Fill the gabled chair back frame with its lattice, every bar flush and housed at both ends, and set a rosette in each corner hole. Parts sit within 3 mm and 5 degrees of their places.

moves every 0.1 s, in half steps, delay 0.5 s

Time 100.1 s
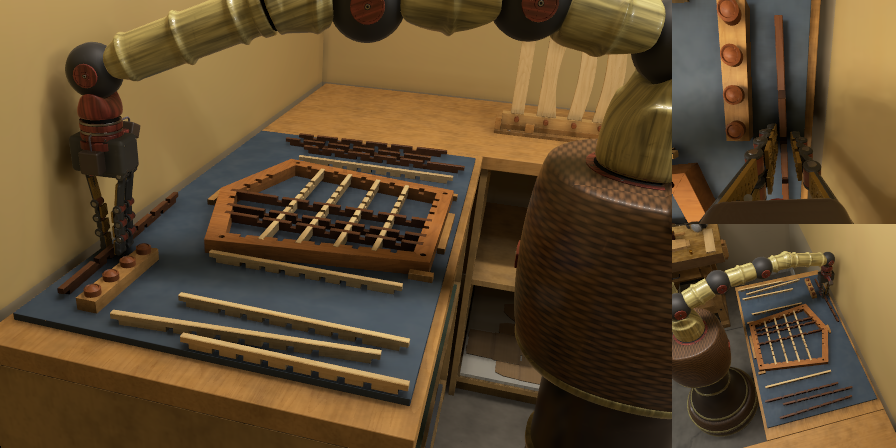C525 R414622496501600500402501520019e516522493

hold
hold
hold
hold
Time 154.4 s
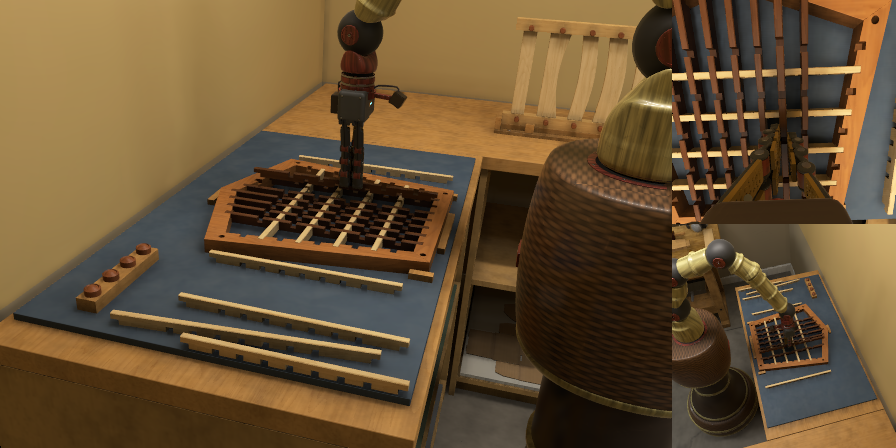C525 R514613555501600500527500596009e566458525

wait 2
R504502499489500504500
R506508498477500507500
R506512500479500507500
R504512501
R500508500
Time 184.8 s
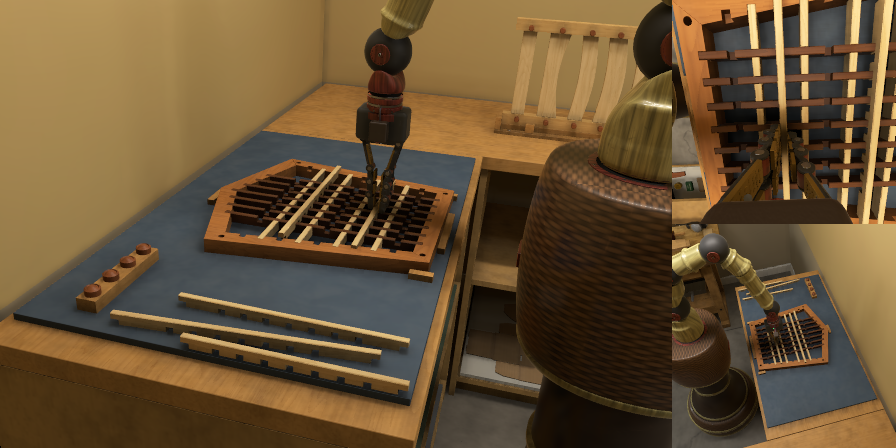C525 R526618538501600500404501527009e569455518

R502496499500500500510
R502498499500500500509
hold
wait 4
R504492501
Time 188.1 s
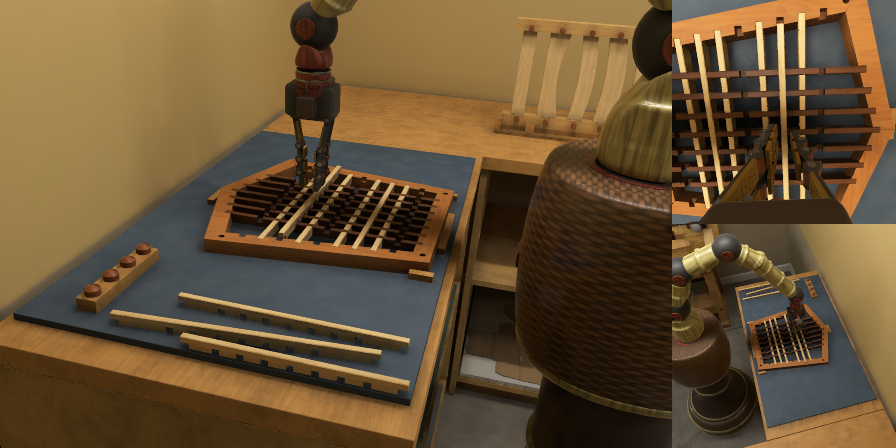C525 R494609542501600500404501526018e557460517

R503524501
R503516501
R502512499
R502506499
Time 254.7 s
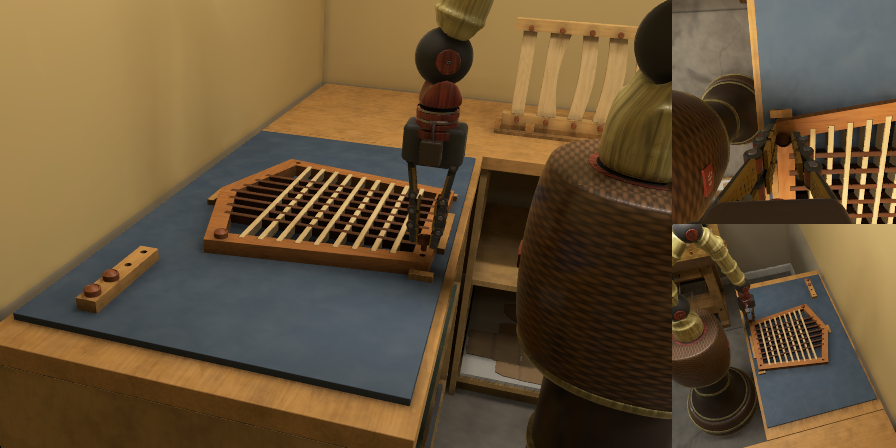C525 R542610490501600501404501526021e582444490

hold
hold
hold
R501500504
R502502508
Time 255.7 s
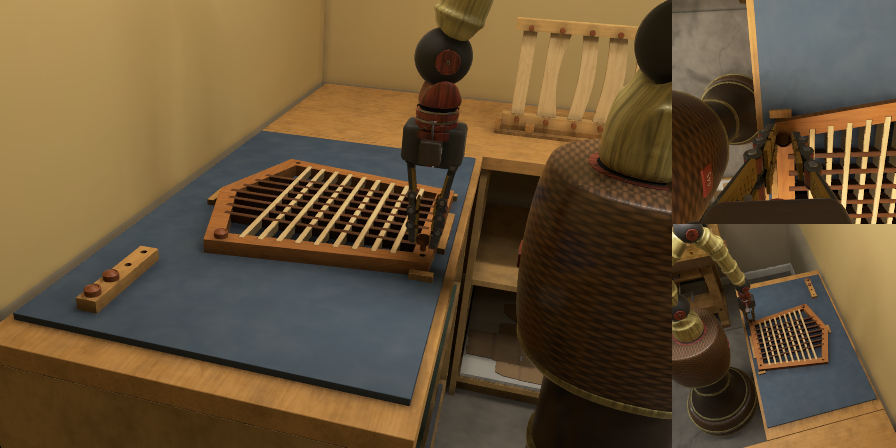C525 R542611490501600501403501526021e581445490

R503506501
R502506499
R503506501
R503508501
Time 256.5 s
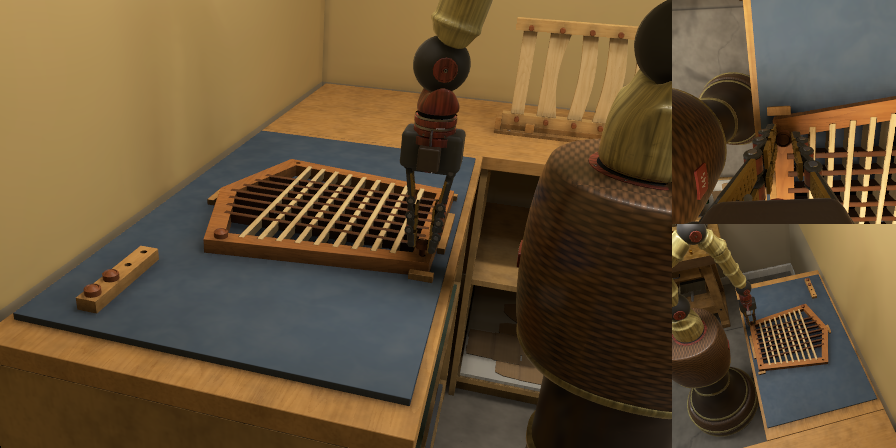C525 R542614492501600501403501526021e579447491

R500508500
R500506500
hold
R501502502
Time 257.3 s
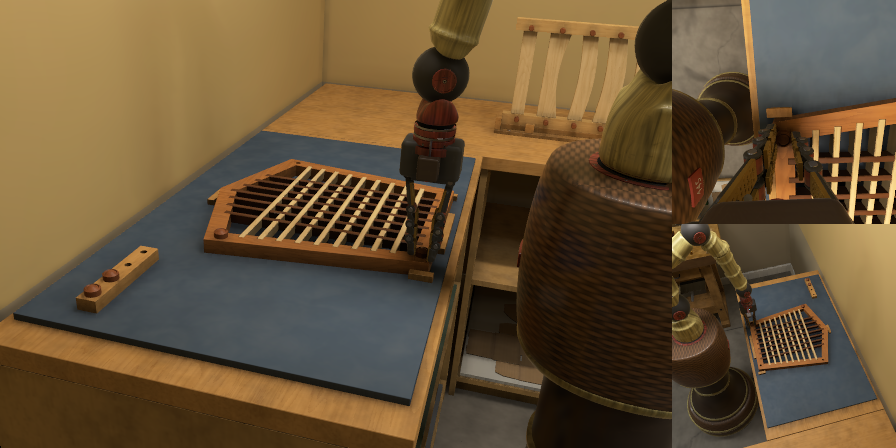C525 R542617492501600501403501526021e576449491

hold
hold
R503496501
hold
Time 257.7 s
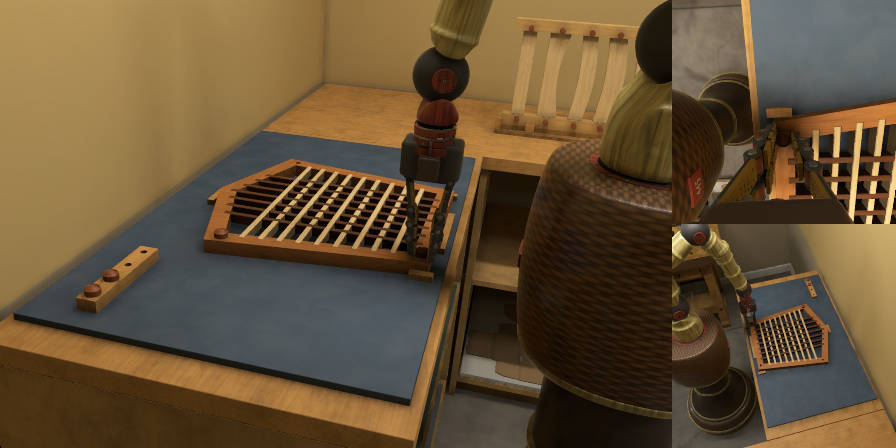C525 R542617492501600500404501526021e576449491

hold
hold
R503498501500500500512
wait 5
R503494501
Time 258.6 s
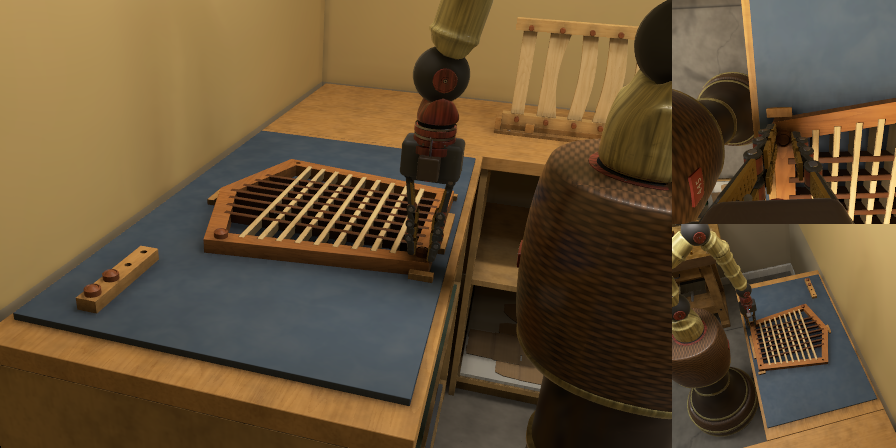C525 R542617492501600501403501526021e576449491

R503486501
R496474499
R482460495
R459456490
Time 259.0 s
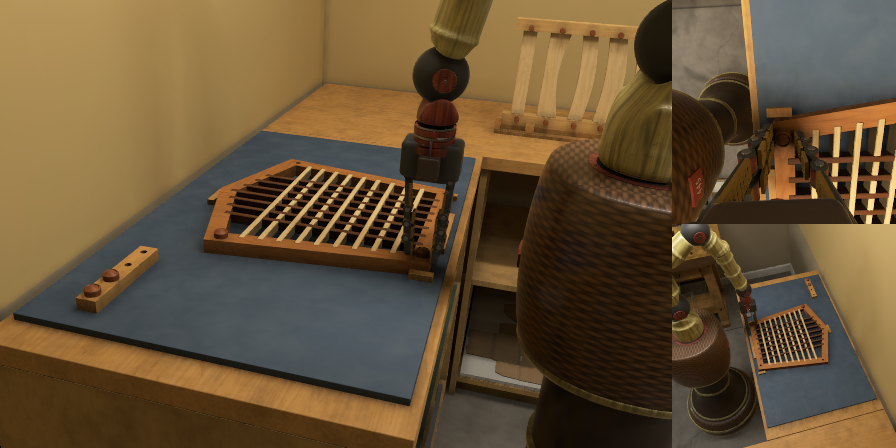C525 R542617492501600501403501526033e576449491

R423470482
R392488476
R369496472
R363496470
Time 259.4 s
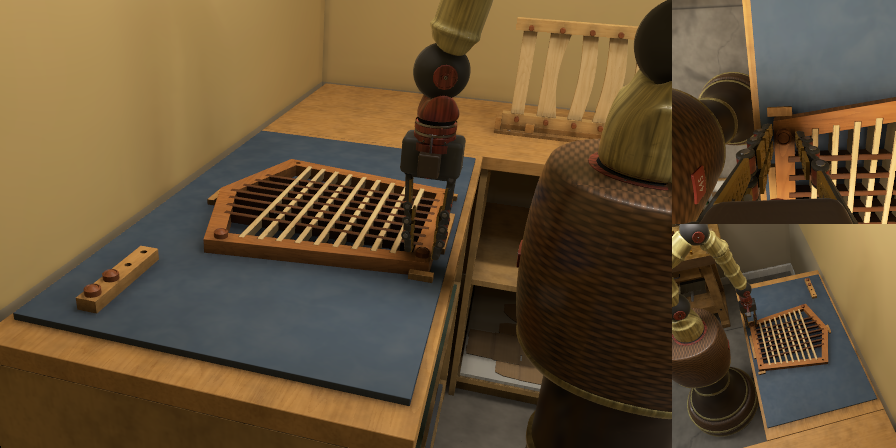C525 R542614492501600501403501526033e579446491

R362496468
R366496467
R364496468
R362496468
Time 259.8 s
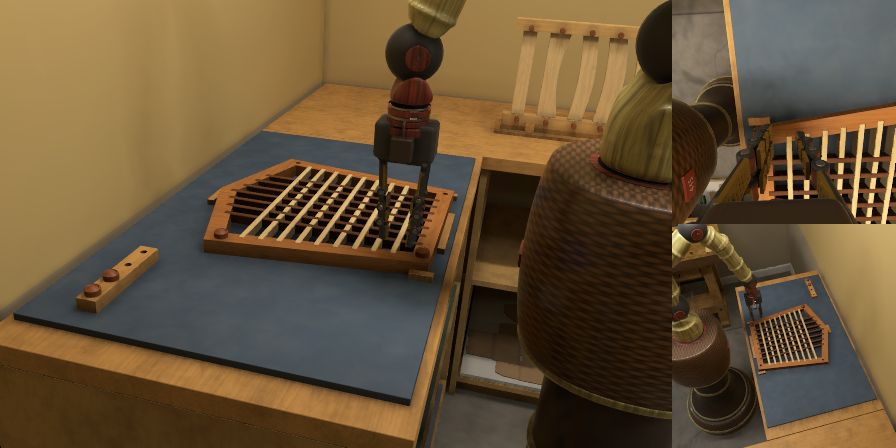C525 R524609488501600501403501526033e571449488

R362496468
R362496468
R362496468
R362496468
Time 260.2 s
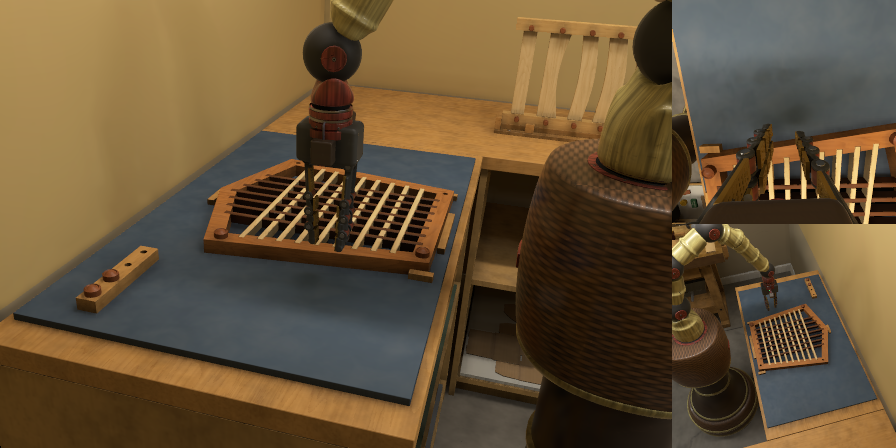C525 R496609482502600501404502526033e556457485

R362494468
R364496470
R376496472
R387496475
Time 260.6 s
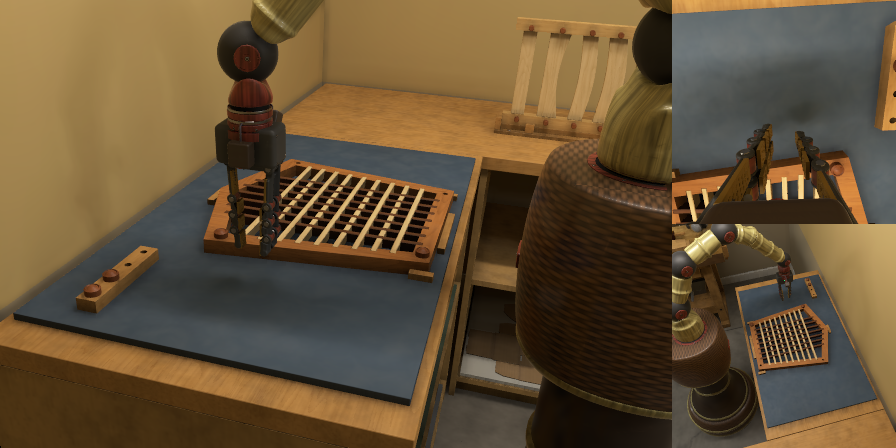C525 R468610475502600501404502526033e542470482

R414494481
R443496487
R475496495
R494494500
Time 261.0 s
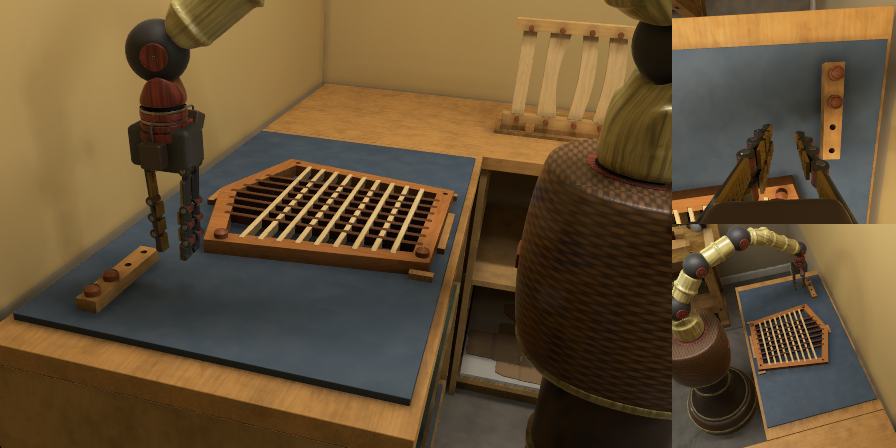C525 R439609469502600501404502526033e528489478

R503494501
hold
hold
R503512501
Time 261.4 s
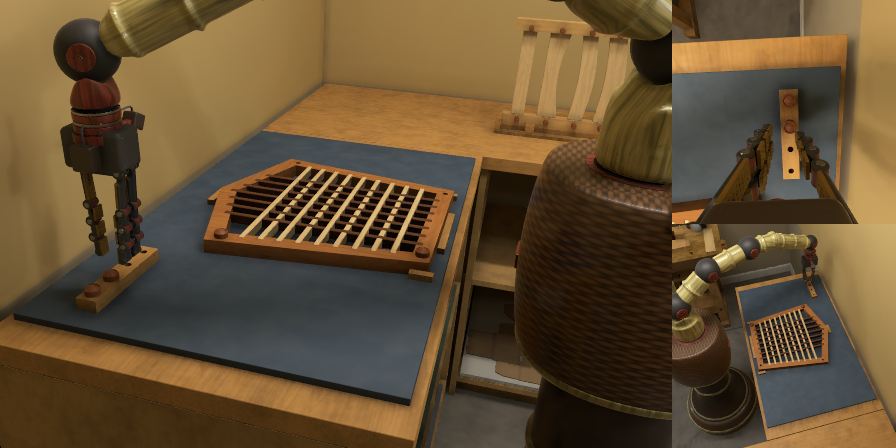C525 R423610465502600501404502526033e521503477

R503526501
R503534501
R503528501
R503520501
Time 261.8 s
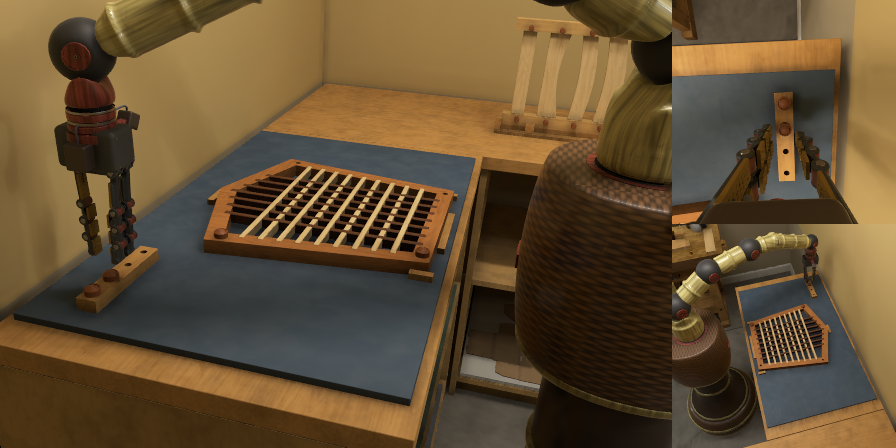C525 R423609465501600501404501526033e521503477

R504514501
R504508501
R504504501
R503500501
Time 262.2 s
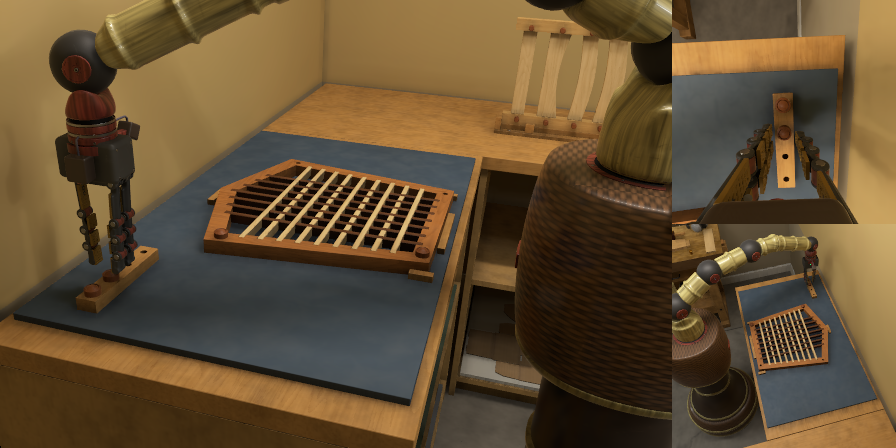C525 R422615465501600501404501526033e520508477

hold
hold
hold
hold
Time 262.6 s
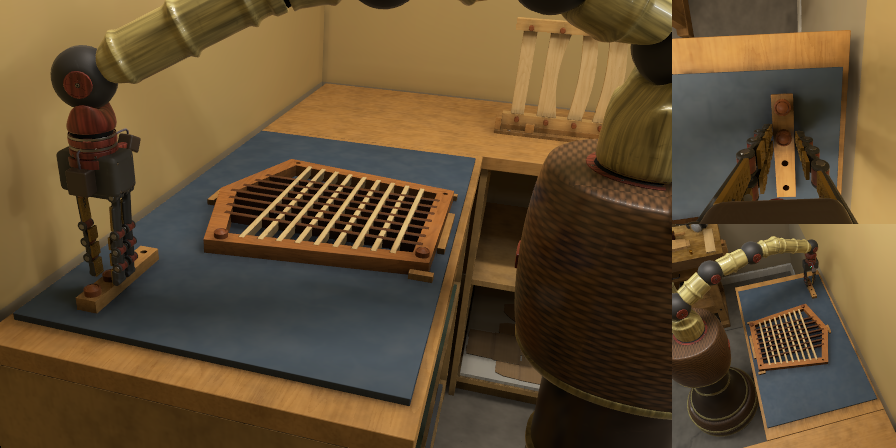C525 R422618465501600501404501526033e520509477

hold
R507494502
hold
hold
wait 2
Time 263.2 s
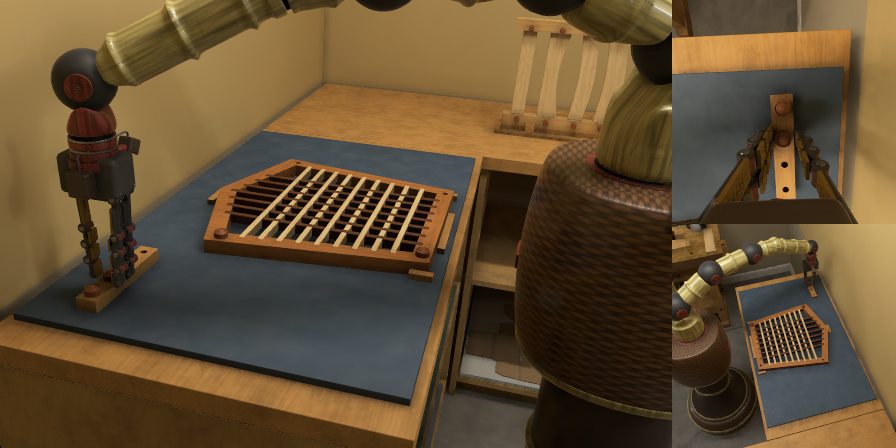C525 R422619465501600501404501526033e520510477

hold
R505494503500500500467
hold
hold
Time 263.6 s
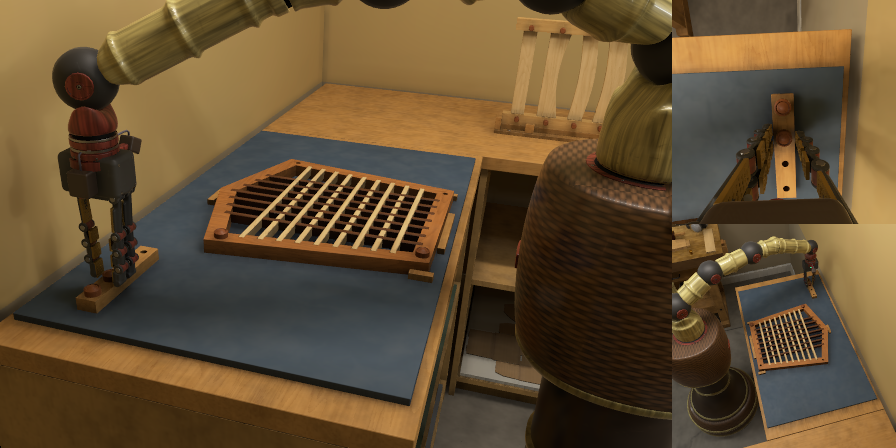C525 R423619465501600501404501526033e520509477

hold
hold
hold
R504496501
hold
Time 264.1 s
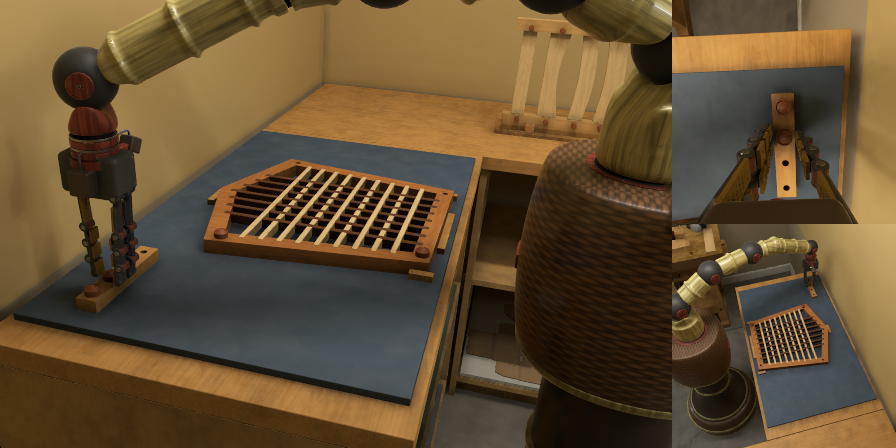C525 R423618465501600501404501526033e520509477

hold
hold
R504490501
R504478501
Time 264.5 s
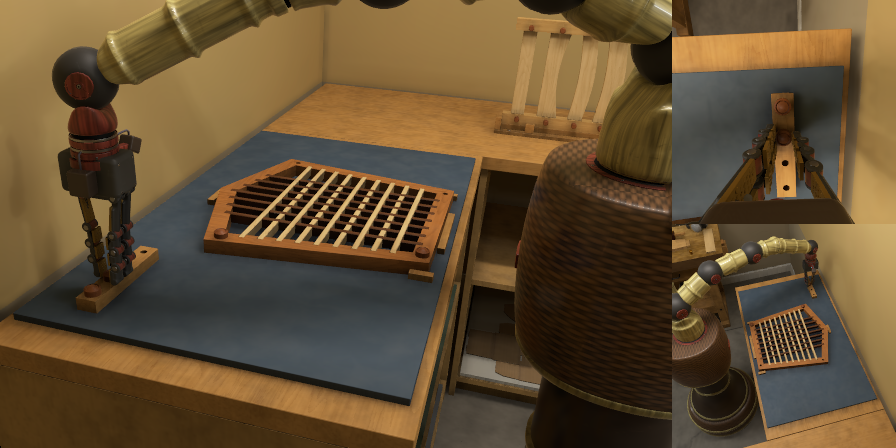C525 R423618465501600501404501526022e520509477

R508458506
R512438517
R524436543
R537452576
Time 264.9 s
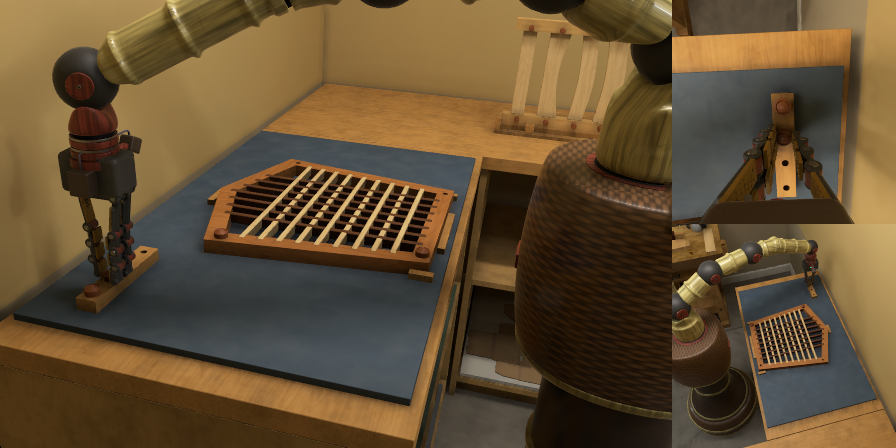C525 R423618465501600501404501526021e520509477

R551478608
R556492625
R561494632500500500500
R565496633
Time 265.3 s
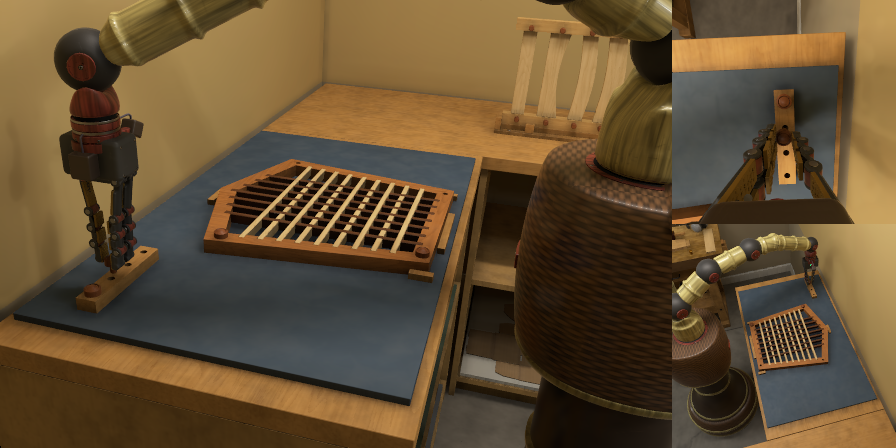C525 R424609469500600501403500526021e522499479

R565494633
R563496633
R563496633
R563496633
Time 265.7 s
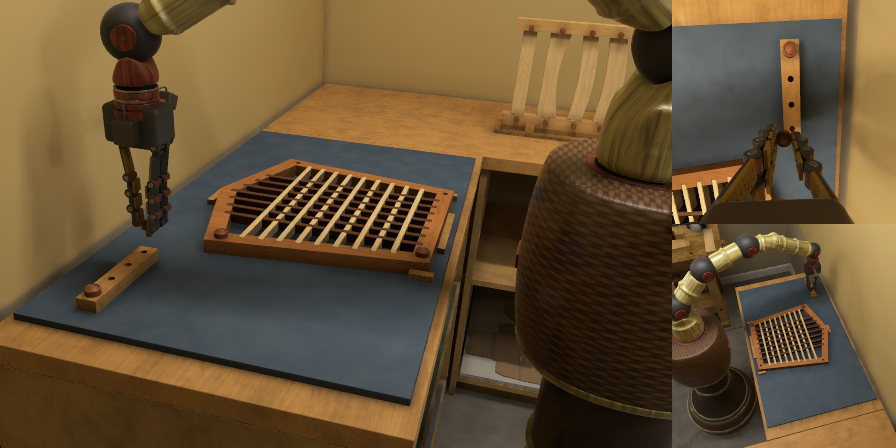C525 R435607492500600500404500526021e528486491

R563496633
R563496633
R563496633
R563496633
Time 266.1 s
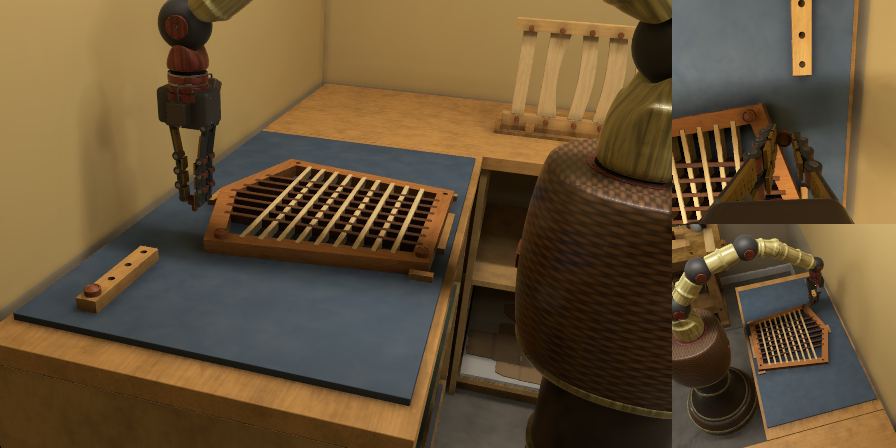C525 R448607518500600500403500526021e535478505

R563498633
R564496635
R564496635
R563498633
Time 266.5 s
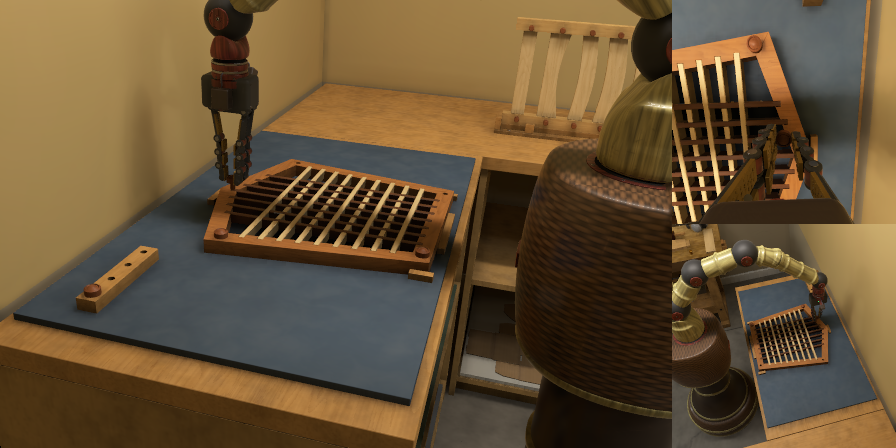C525 R460606545500600500403500526021e541474518

R558502622
R550508604
R535512571
R520510536
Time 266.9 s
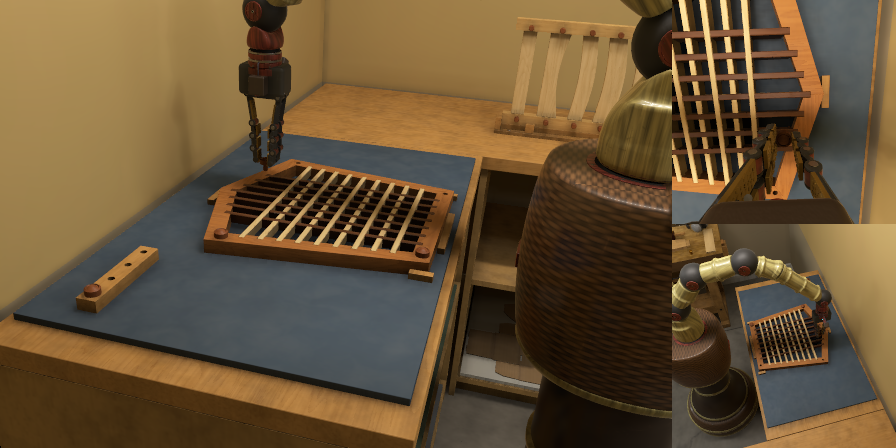C525 R473607572500600500403501526021e548474532

R506504511
R502500499
hold
hold
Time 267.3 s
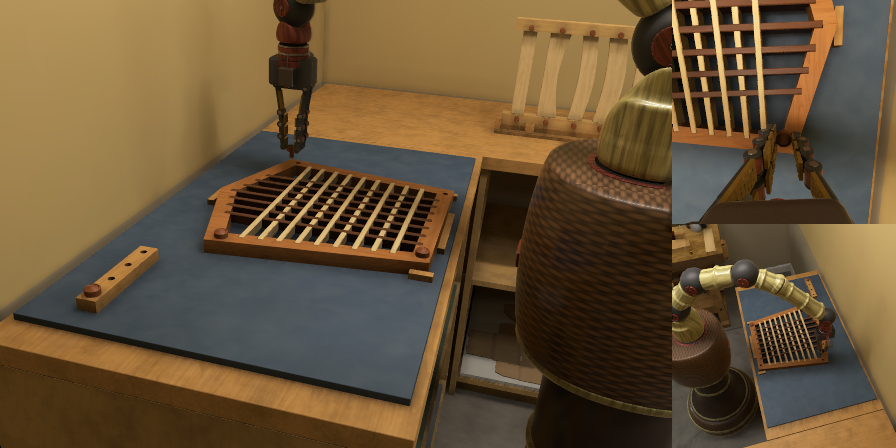C525 R483609593501600499403501526021e552477544

hold
hold
R499496496
R498496494
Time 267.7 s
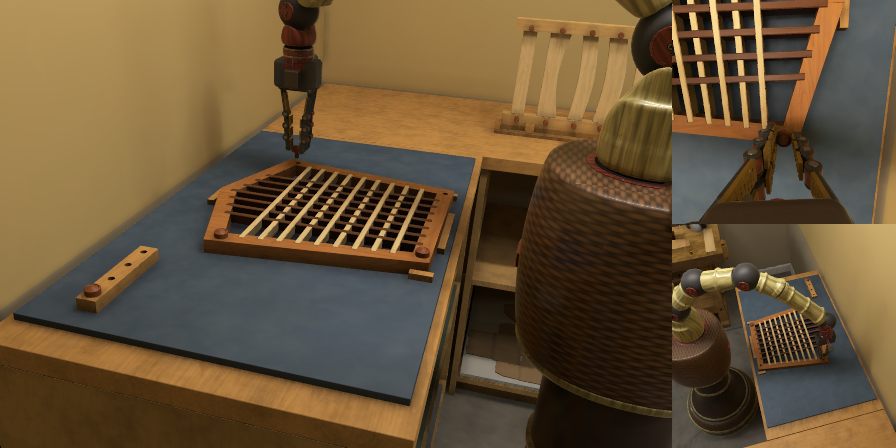C525 R484610595501600500403501526021e552478544

hold
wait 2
R502498499
R503502503
R506504505
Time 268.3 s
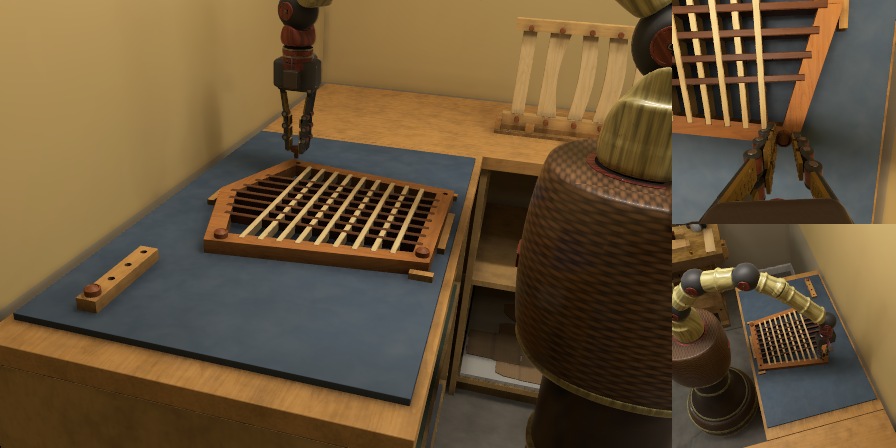C525 R483610595501600500403501526021e552478544

R506504506
R506502506
R506502505
R503504501
R502504499
